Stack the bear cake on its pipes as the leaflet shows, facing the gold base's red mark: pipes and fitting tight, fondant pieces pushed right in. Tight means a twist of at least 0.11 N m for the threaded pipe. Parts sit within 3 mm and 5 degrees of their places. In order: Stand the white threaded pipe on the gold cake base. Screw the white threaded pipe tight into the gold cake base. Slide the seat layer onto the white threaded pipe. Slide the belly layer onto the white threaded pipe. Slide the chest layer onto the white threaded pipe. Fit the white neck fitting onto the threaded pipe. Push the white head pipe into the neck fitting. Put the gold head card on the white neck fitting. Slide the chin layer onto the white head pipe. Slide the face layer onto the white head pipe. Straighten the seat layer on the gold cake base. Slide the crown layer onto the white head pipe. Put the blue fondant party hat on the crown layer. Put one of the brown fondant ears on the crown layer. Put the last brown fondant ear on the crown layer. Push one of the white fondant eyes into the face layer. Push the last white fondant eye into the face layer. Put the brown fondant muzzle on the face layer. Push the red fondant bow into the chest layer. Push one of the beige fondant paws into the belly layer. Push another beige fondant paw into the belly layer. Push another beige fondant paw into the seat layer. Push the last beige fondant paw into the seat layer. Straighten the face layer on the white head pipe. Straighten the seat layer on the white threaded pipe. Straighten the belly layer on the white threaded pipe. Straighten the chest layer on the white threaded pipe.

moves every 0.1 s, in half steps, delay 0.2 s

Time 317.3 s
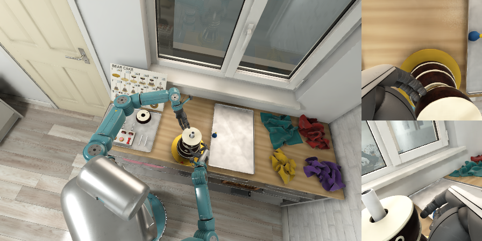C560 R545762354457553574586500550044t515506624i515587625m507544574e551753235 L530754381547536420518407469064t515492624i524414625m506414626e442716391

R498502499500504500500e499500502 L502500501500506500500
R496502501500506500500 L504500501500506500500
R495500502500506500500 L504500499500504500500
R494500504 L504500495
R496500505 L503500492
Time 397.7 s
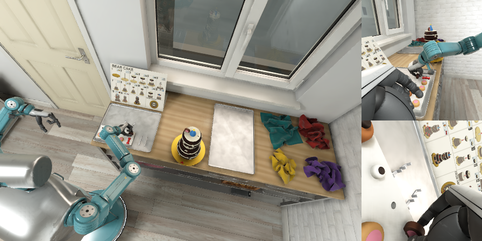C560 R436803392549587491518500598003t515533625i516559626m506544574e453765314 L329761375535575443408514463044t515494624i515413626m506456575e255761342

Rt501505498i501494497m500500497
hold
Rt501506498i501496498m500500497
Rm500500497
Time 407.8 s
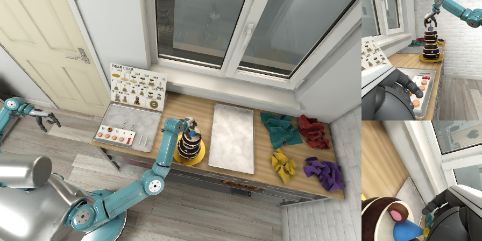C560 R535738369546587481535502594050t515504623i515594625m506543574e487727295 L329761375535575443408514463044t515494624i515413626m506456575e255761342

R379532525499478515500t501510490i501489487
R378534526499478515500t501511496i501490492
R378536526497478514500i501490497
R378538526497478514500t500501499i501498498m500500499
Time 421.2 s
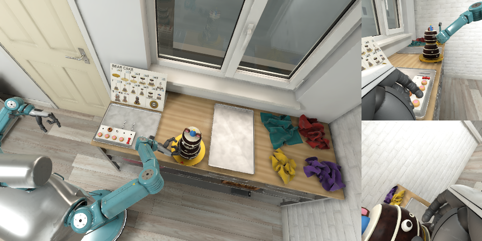C560 R518762359581508559552537423016t517526607i517569608m507544574e487717294 L329761375535575443408514463044t515494624i515413626m506456575e255761342

R439540551553506536500
R436544549554510538500
R432544548552512540500
R431544543547514540500
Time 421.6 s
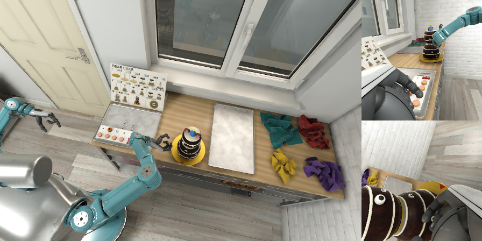C560 R505770369582505558536573442016t517526607i517569608m507544574e484723300 L329761375535575443408514463044t515494624i515413626m506456575e255761342

R431540539543516541500e483524519
R428540536541520545500e480524520
R424542534541522546500e481528519
R420542533538524548500
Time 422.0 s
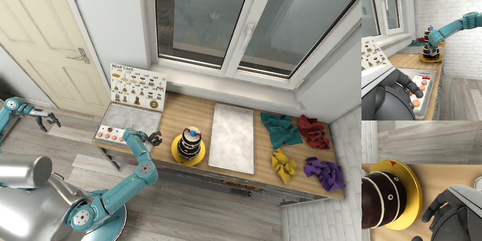C560 R490779378586512550505595469016t517526607i517569608m507544574e480730305 L329761375534575443408514463044t515494624i515413626m506456575e255761342

R419538531536526549500
R420534529531530549500
R418532526529532551500
R415530525526532552500
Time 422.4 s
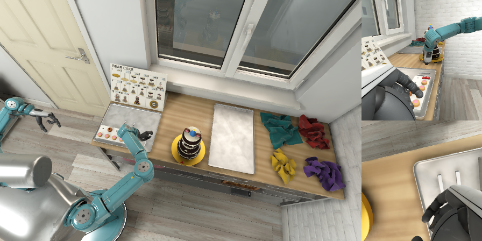C560 R473789384587531539467594499016t517526607i517569608m507544574e475737309 L329761375535575443408514463044t515494624i515413626m506456575e255761342

R415526523524534553500
R419520520518534551500
R424516517515532548500
R424514517512534549500e483522507
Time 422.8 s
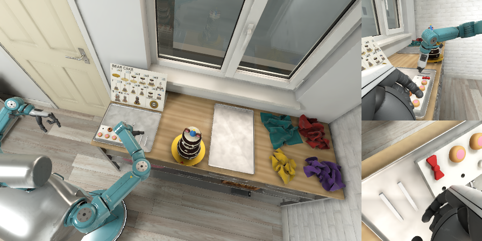C560 R454796389578558526437573527016t517526607i517569608m507544574e470744312 L329761375535575443408514463044t515494624i515413626m506456575e255761342

R421510519512536551500e481522506
R421506519509538552500e479526505
R422502517506538553500e480528503
R428498517503536552500
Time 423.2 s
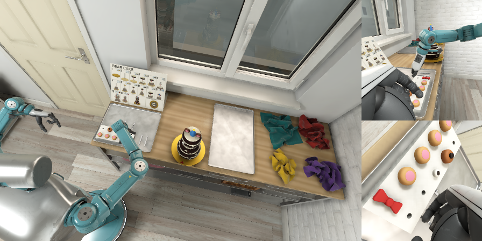C560 R437799392557581514426543551016t517526607i517569608m507544574e466749314 L329761375535575443408514463044t515494624i515413626m506456575e255761342

R433494516501534551500
R437492516499534551500
R442490513496532545500
R458492510496526535500
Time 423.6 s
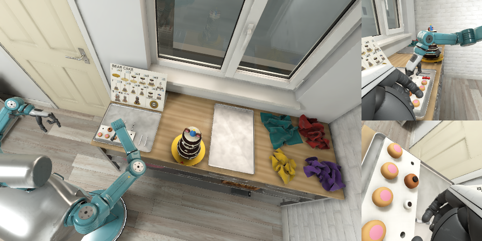C560 R420799395524597504431514571016t517526607i517569608m507544574e461755315 L329761375535575443408514463044t515494624i515413626m506456575e255761342

R472494507498516523500
R488498504500508513500
hold
hold
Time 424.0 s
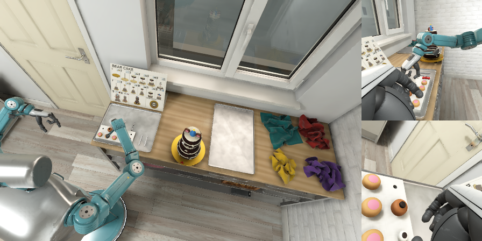C560 R411798397501600500442501581016t517526607i517569608m507544574e458759315 L329761375535575443408514463044t515494624i515413626m506456575e255761342

hold
R501514498
R501532498
R501546496
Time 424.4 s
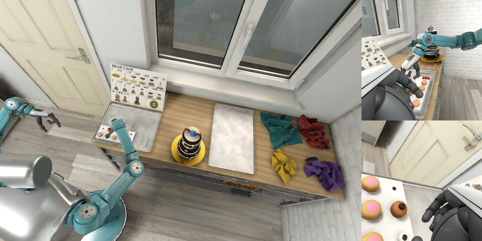C560 R410798397500600500442500582016t517526607i517569608m507544574e458759315 L329761375535575443408514463044t515494624i515413626m506456575e255761342

R501550498
R501542498
R500526500
R500512500
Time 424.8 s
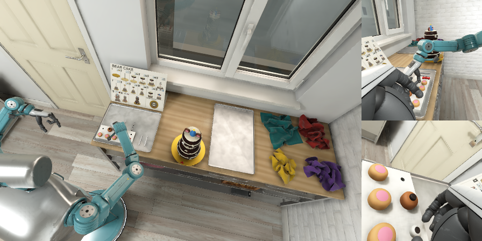C560 R411808397500600500442500582016t517526607i517569608m507544574e457763313 L329761375535575443408514463044t515494624i515413626m506456575e255761342

hold
hold
Rt501505500i501495501
R501502498
hold
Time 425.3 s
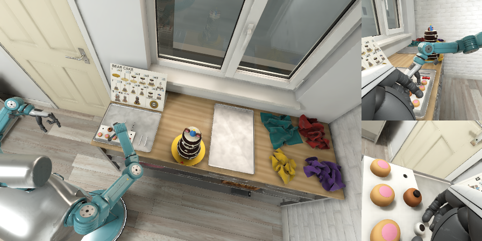C560 R411809397500600500442500582016t517526607i517568607m507544574e456764313 L329761375535575443408514463044t515494624i515413626m506456575e255761342

Rt500502500i500495500
Ri500495500
Rt500502500i500495500
Ri500500501
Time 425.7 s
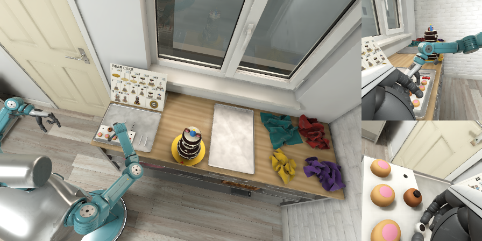C560 R411809397500600500442500582007t518531607i518561608m507544574e456765313 L329761375535575443408514463044t515494624i515413626m506456575e255761342

Rt500500499i500499499
Rt500502498i500498498m500500497
hold
R500500500t500503499i500497500m500500497
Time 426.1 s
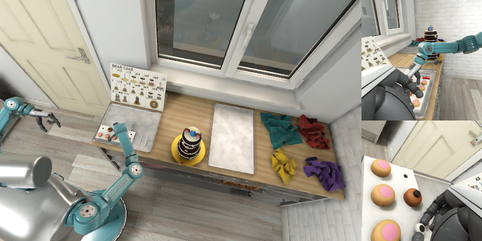C560 R411809397500600500442500582006t517531606i518560607m507544573e456765313 L329761375535575443408514463044t515494624i515413626m506456575e255761342

Rm500500497
Ri500496499m500500497
R500502500i501496499m500500497
Rm500500497
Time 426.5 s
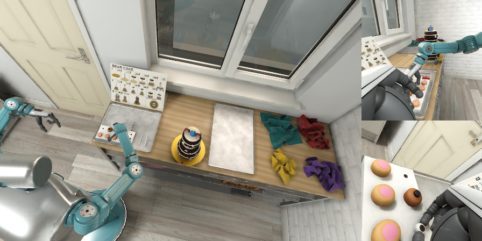C560 R411809397500600500442500582005t518532606i518560608m507544570e456764313 L329761375535575443408514463044t515494624i515413626m506456575e255761342

hold
Rt500502499m500500497
R500500500
R500494500
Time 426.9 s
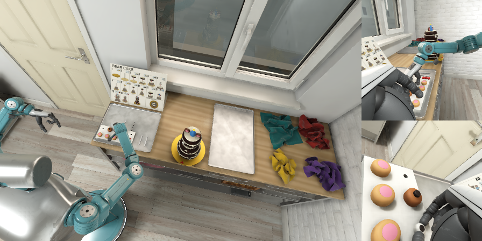C560 R411809397500600500442500582004t518532606i519559608m507544566e456764313 L329761375535575443408514463044t515494624i515413626m506456575e255761342

R500480500
R502464501
R510450497501504503500
R522434491504510508500
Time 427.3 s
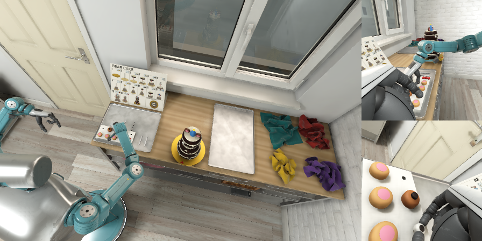C560 R411806397500600500442500582004t518532607i519559608m507544564e456764313 L329761375535575443408514463044t515494624i515413626m506456575e255761342

R541422485503516514500
R557416478505520521500
R571414472508526526500
R584414466509532529500
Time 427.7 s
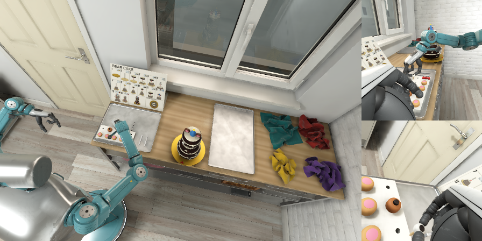C560 R417792394493600503450494586004t518532607i519559608m507544564e463761311 L329761375535575443408514463044t515494624i515413626m506456575e255761342

R594416463508536532500
R599420461509538535500
R601426460510540538500e556494414
R603432456510540538500
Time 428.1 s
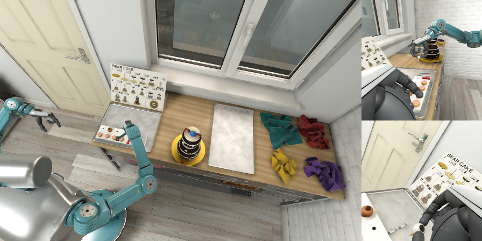C560 R435773387472595514475479595004t518532607i519559608m507544564e476760297 L329761375535575443408514463044t515494624i515413626m506456575e255761342

R605436455512540538500
R609442456511542540500
R612450455511544540500
R610458452511544540500
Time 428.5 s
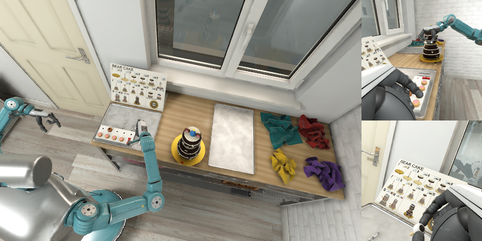C560 R460756378452580536517469593004t518532607i519559608m507544564e489759273 L329761375535575443408514463044t515494624i515413626m506456575e255761342

R613466451513546541500
R613472451512546543500
R615482452512546543500
R617490451512548545500
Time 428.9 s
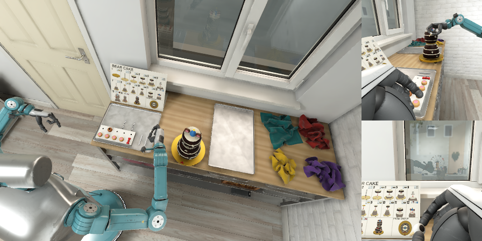C560 R481748369446562557552471581004t518532607i519559608m507544564e491757259 L329761375535575443408514463044t515494624i515413626m506456575e255761342

R618500449512550545500
R613508451512548543500
R610518454512546543500
R610530454512548543500
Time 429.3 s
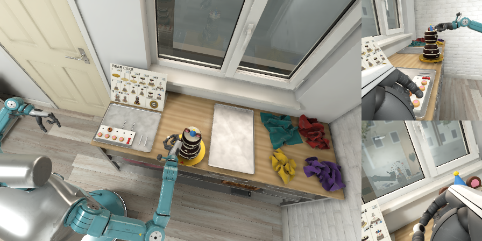C560 R506746359453539579583488555004t518532607i519559608m507544564e491755242 L329761375535575443408514463044t515494624i515413626m506456575e255761342

R608542454511546540500
R600554457512544538500
R580554467508536532500
R554546479505524523500
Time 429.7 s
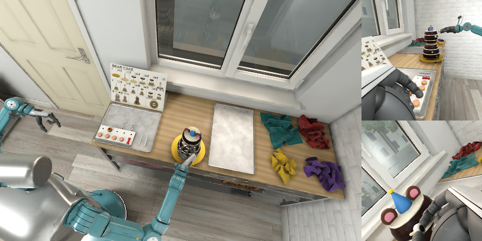C560 R530751350474519595596512524004t518532607i519559608m507544564e487762237 L329761375535575443408514463044t515494624i515413626m506456575e255761342

R529528489502514511500
Rt501502499i500496497m500501500
R502504501
R499502502500500500500
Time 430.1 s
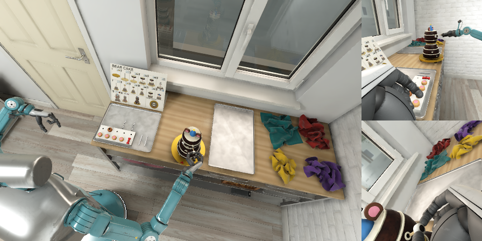C560 R541759346487513598596525510004t518532607i519559608m507544564e483769239 L329761375535575443408514463044t515494624i515413626m506456575e255761342

hold
R499500502500502500500
R500502506
R499502510500504500500
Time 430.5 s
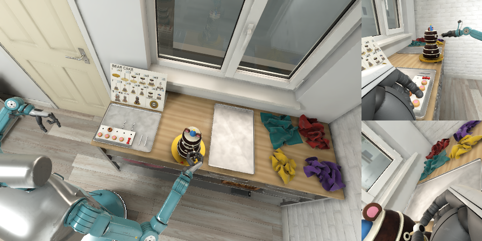C560 R541759346487513598596525510005t519532607i518559607m507545564e483770240 L329761375535575443408514463044t515494624i515413626m506456575e255761342

R499504510
R499502510498502499500
R499502510
R499502510
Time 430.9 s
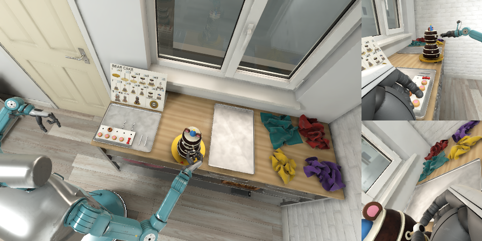C560 R541760348489513599596525507005t519532607i518559607m507545564e482771242 L329761375535575443408514463044t515494624i515413626m506456575e255761342

R499502510
R499502510
R499502510
R499502510
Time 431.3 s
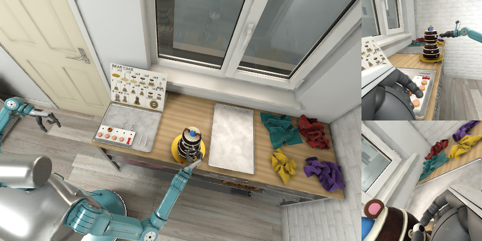C560 R540760350489513599597525507005t519532607i518559607m507545564e482772244 L329761375535575443408514463044t515494624i515413626m506456575e255761342

R498502512
R498502512
R500502511
R499500508
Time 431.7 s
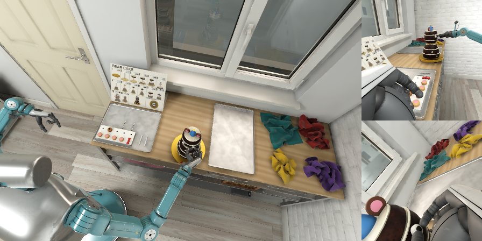C560 R540760352489513599597525507004t519532607i518558607m507545564e482772246 L329761375535575443408514463044t515494624i515413626m506456575e255761342

hold
hold
R500500500
hold
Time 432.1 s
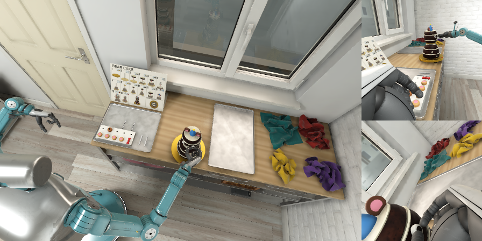C560 R540760353489513599597525507004t519532607i518558607m507545564e482773248 L329761375535575443408514463044t515494624i515413626m506456575e255761342

hold
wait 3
Ri500498500
Rt500501500i500499500
Rt500499500i500501500
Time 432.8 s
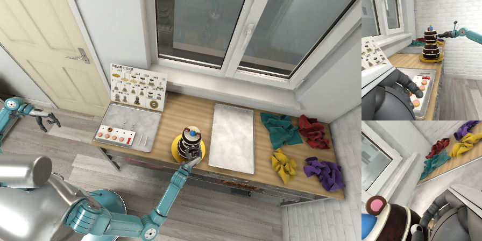C560 R540760353489513599597525507004t519532607i518558607m507545564e482773248 L329761375535575443408514463044t515494624i515413626m506456575e255761342

Rt500498500i500502500
Rt500497500i500503499
Rt499495500i499506500m500500502
Rt499495500i499507501m500499505
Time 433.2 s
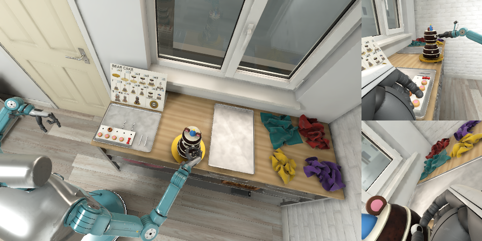C560 R540760353489513599597525507006t519531607i518560607m507545564e482773248 L329761375535575443408514463044t515494624i515413626m506456575e255761342

Ri499506501m500499507
hold
Rm499500505
R501500496i500501500
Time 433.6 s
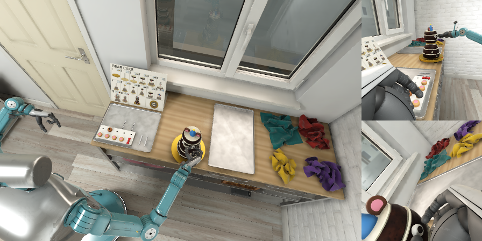C560 R540760353489513599597525507015t518526607i517567607m507544570e482773248 L329761375535575443408514463044t515494624i515413626m506456575e255761342

R501500490m500500502
R502496482
R503494473
R502496471
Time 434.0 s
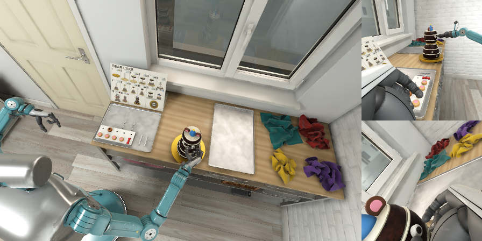C560 R540760352489513599597525507015t518526607i517568607m506544574e482772247 L329761375535575443408514463044t515494624i515413626m506456575e255761342

R502496475
R501498485
R500500494
hold
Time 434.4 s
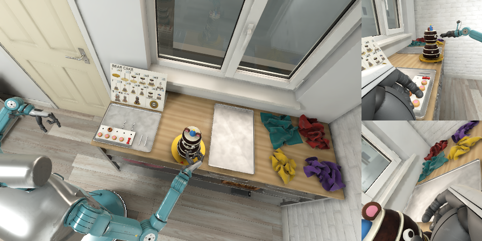C560 R541759346489513599597525507015t518526607i517568607m506544574e482771241 L329761375535575443408514463044t515494624i515413626m506456575e255761342

hold
hold
Rt500498503i499503505
Rt500489512i497514514
Rt499475517i497527516
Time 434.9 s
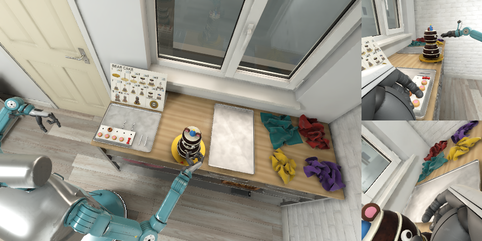C560 R541759346489513599597525507015t518526607i517568608m506544574e482771241 L329761375535575443408514463044t515494624i515413626m506456575e255761342

Rt498467513i499530510
Rt500473504i501519503
Rt498486499i501510499
Ri501504499
